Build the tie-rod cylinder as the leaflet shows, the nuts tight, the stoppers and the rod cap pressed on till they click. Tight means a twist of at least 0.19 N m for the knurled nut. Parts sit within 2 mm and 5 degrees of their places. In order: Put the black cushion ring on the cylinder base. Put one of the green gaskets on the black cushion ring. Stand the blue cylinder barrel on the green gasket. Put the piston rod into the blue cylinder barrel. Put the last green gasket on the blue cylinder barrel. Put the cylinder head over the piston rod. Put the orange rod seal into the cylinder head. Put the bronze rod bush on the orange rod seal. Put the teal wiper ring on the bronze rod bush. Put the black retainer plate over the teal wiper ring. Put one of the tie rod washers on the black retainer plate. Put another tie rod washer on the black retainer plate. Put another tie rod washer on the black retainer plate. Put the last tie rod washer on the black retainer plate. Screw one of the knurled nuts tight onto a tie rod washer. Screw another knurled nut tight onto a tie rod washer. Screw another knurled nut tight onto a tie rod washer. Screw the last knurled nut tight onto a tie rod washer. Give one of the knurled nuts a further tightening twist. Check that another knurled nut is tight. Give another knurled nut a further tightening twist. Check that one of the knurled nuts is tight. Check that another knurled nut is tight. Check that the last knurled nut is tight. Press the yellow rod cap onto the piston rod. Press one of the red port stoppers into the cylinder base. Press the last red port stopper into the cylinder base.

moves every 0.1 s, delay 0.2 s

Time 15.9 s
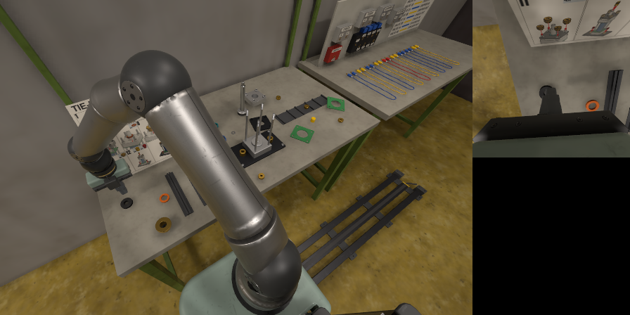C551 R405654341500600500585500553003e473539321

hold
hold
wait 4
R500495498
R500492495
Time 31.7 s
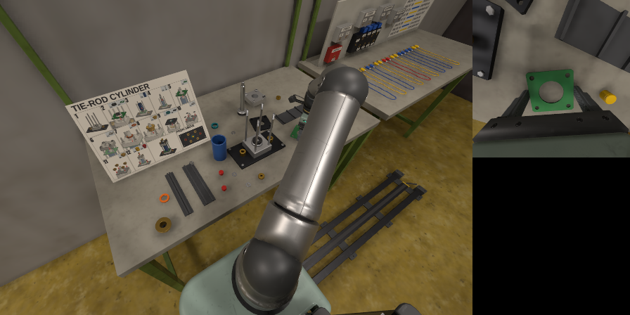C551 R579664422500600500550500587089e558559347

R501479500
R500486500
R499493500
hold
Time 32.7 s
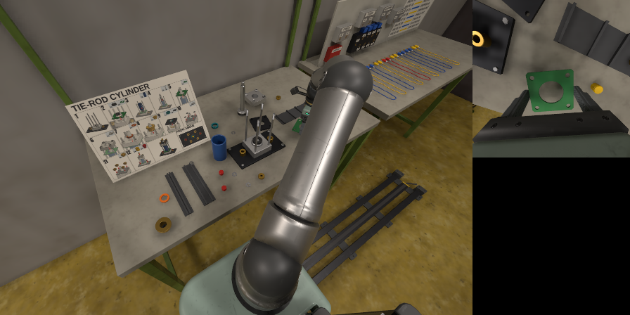C551 R580655422500600500550500587089e557555344

R490459496500506500500
R483453492500508500500
R477453490500509500500
R471455488500509500500
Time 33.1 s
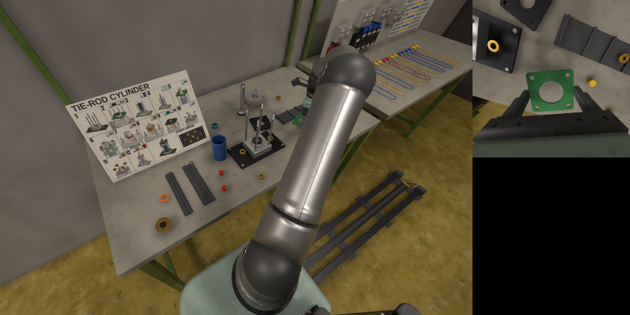C551 R577643421500600500554500584089e554548340

R467458487499510501500
R464462484499510501500e482476478
R460466483499510501500
R458470482500510500500
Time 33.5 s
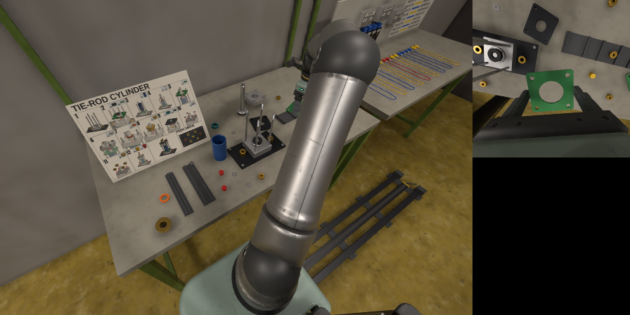C551 R565623416500600500566500575089e545536332

R455474482500509500500
R453479481499509500500
R452486481499510501500
R455498482500509501500
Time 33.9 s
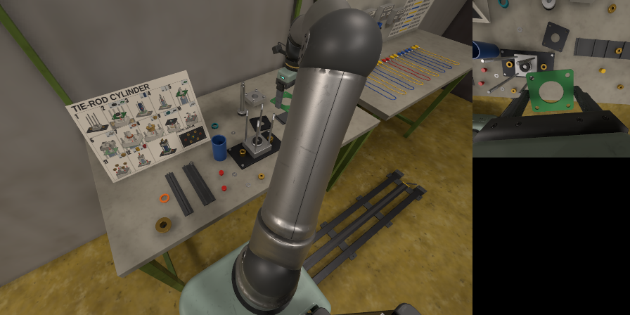C551 R547609408500600501576500565089e535527321

R463510484500506500500
R477516490499503500500
R490515496
R498509499500501501500
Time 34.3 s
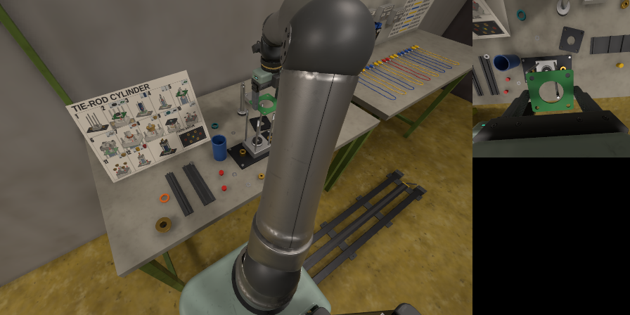C551 R527608400500600500584500554089e527522314

hold
hold
hold
hold
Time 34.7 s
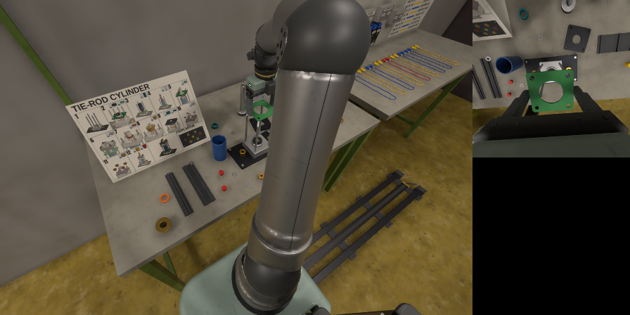C551 R525612399499600500585501553089e527522314

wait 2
R500502500
R500505500
R500507500
R500509500
R500514500
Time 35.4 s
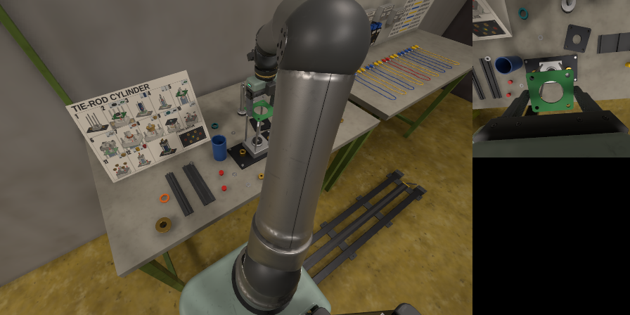C551 R525613399499600500585501553089e527522314

R500520500
R500525500
R500527500
R500528500
